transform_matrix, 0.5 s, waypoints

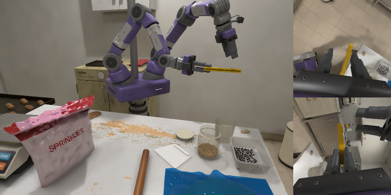R 526 141 248, 85 52 -9, 6 7 100, 16. L 568 241 309, 15 35 -92, 92 -38 0, 47. Camera 1204 -545 457, -83 43 -36, 47 88 -3
right matrix: -0.527 0.062 0.848 0.526 0.849 0.069 0.523 0.141 -0.026 0.996 -0.089 0.248; gripper: 0.016
left matrix: 0.353 0.924 0.148 0.568 0.854 -0.383 0.352 0.241 0.382 0.002 -0.924 0.309; gripper: 0.047

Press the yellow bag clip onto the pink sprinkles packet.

right matrix: -0.178 0.147 0.973 0.510 0.984 0.040 0.173 0.034 -0.014 0.988 -0.152 0.234; gripper: 0.000
left matrix: 0.353 0.924 0.147 0.568 0.854 -0.382 0.354 0.301 0.383 0.000 -0.924 0.336
